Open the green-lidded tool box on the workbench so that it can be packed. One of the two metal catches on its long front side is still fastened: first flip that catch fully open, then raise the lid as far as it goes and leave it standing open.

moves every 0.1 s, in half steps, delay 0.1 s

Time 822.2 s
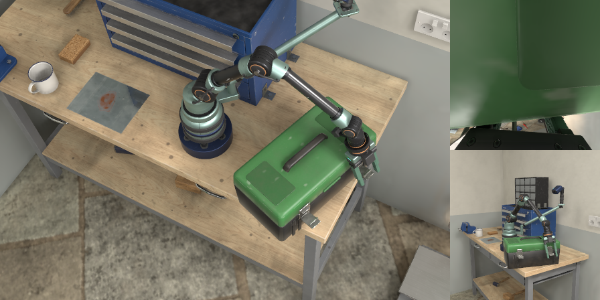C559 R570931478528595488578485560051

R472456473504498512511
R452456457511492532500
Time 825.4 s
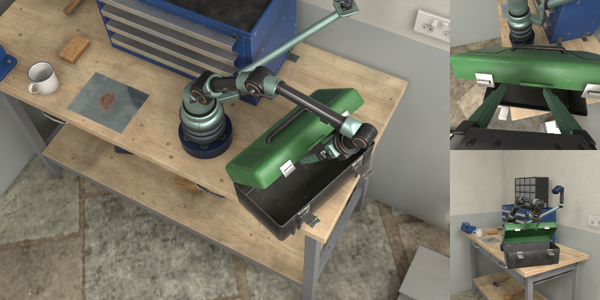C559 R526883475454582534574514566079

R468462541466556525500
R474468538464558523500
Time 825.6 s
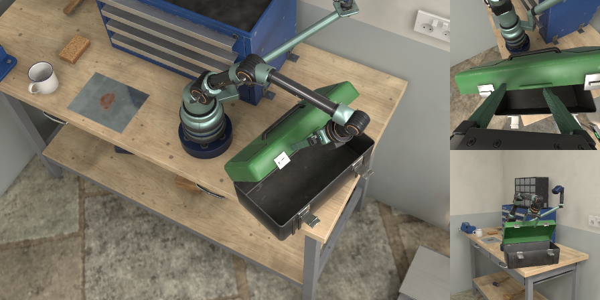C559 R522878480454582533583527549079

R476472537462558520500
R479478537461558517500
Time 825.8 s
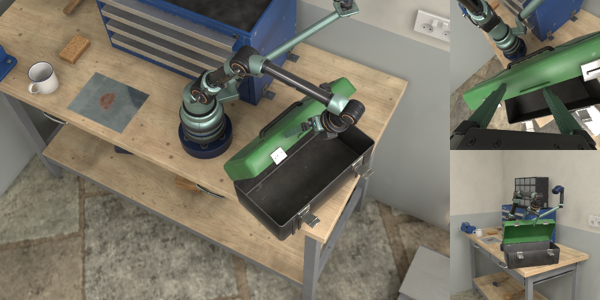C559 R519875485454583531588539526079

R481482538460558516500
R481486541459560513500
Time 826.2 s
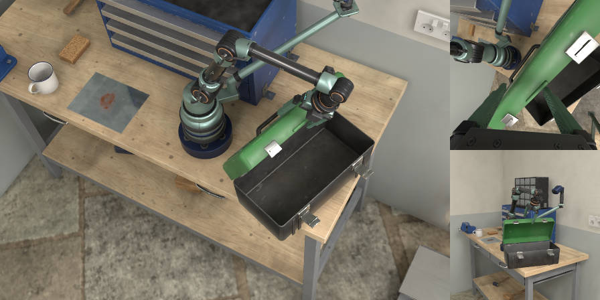C559 R515871494457587525583549475079

R468512553460554491500
R467514547466538476500
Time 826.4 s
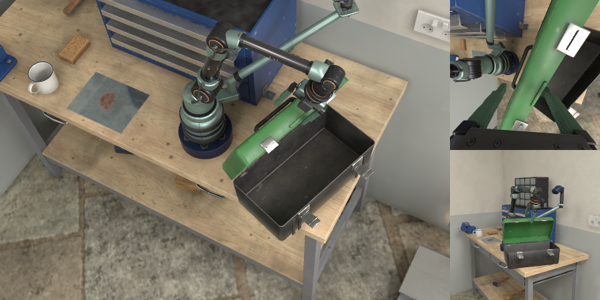C559 R512871499461590521575544451079

R466512537472520460500
R467508533476510454500
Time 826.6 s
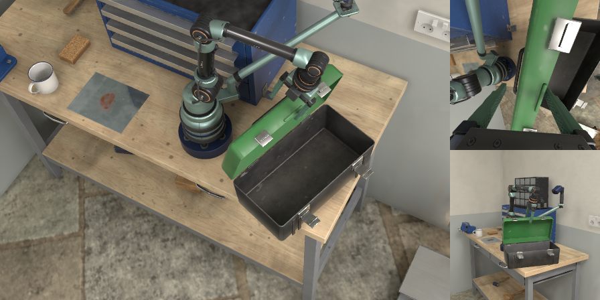C559 R509873505471595513570530435079

R468504531479504453500
R468500531482502456500
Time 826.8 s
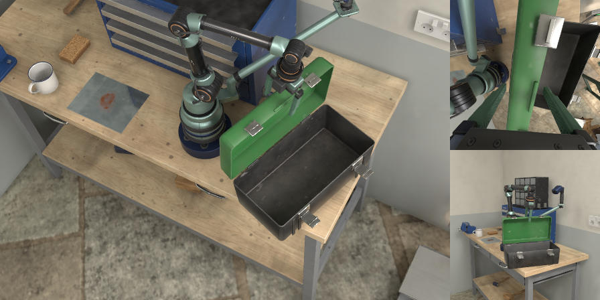C559 R505874509488599505571512430080

R467502536486502458500
R466508542489502460500
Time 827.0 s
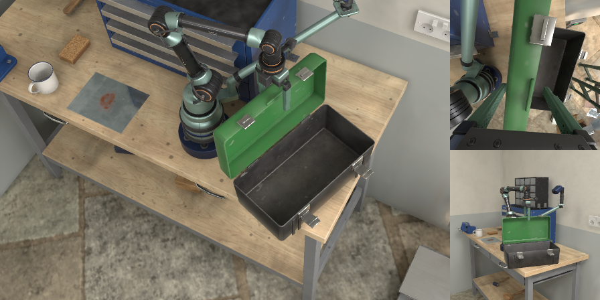C559 R502874512505600498571495429080

R468512541493502468500
R474510538497502476500
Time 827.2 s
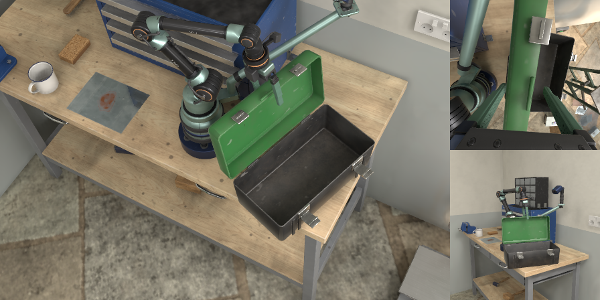C559 R497876517523597492567478429080

R483506527500500486500
hold
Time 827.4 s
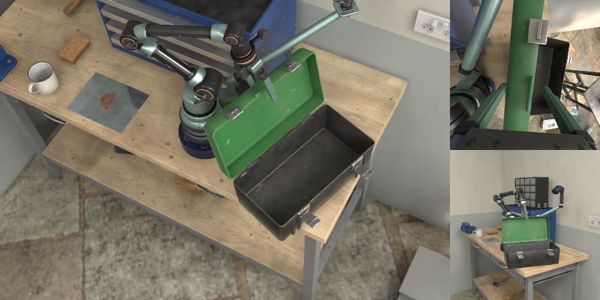C559 R495877519530595492565473429079

hold
hold
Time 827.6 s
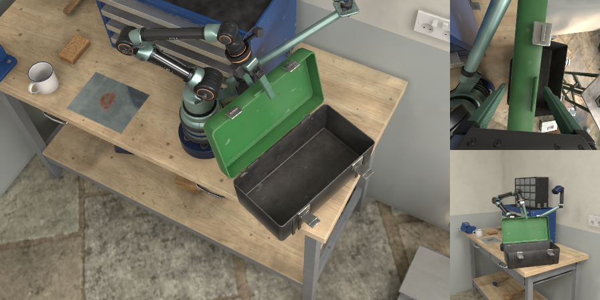C559 R495877521532594492565472429079

R492478504
R484454506
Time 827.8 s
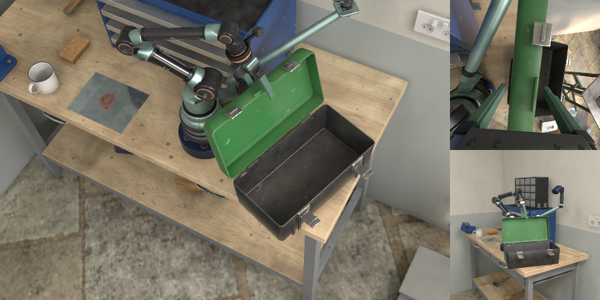C559 R495877521532594492565472429079

R477432506
R474420506
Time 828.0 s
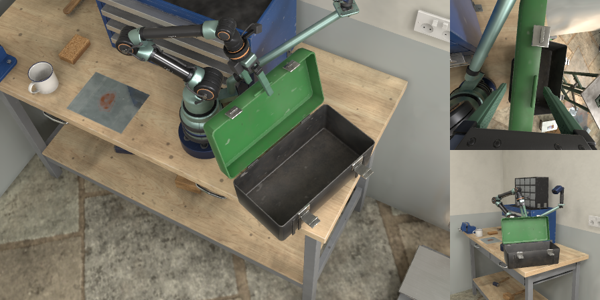C559 R493872522532594492565472429079

R473422508
R475432507
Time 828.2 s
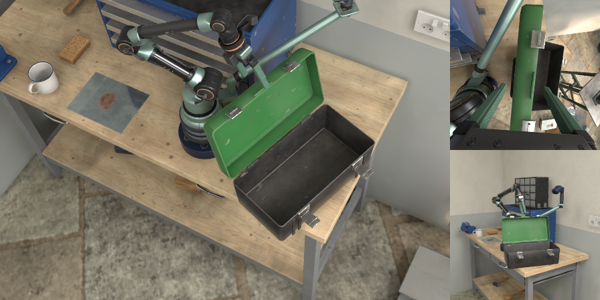C559 R490864522532594492565472429079

R485460504
R494486501
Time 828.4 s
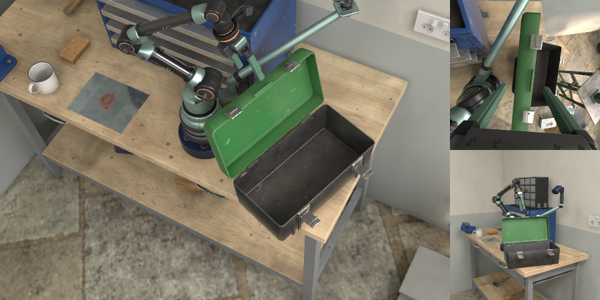C559 R488856523532594492565472429079

hold
hold
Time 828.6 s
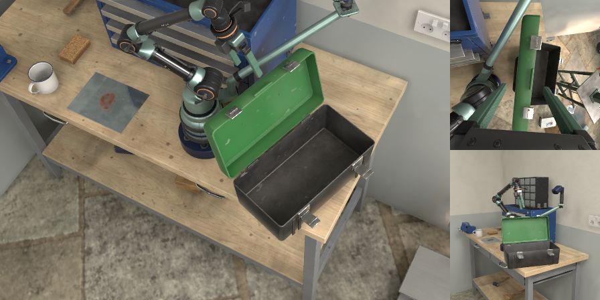C559 R487854523532595492565472429079

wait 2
R501500498
R500500497
hold
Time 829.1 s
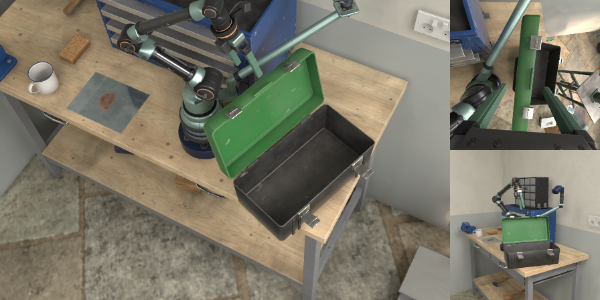C559 R487854523531595492565472429079

R500500500500500500500
R500500500
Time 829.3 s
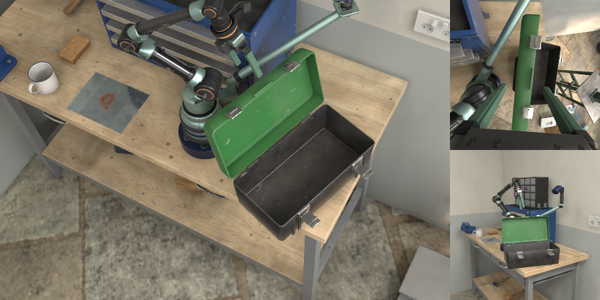C559 R487854523531595492565472429079

hold
hold
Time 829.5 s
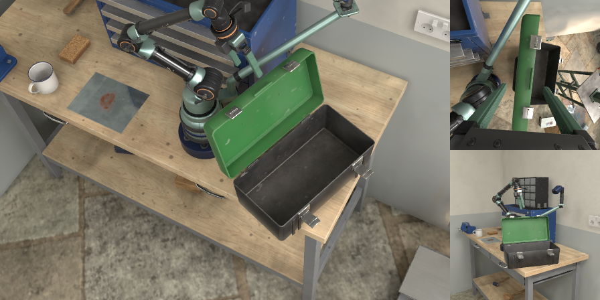C559 R487854523531595492565472429079

hold
hold
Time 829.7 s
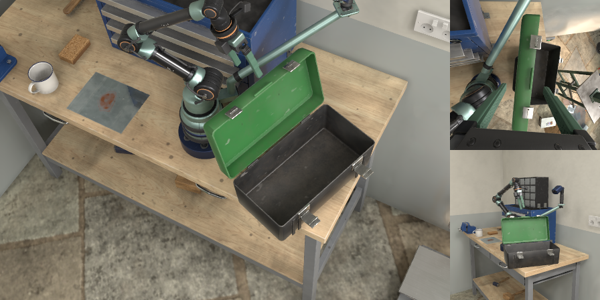C559 R487854523531595492565472429079

hold
hold
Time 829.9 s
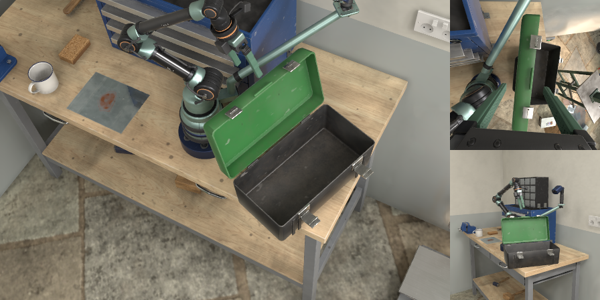C559 R487854523531595492565472429079

done
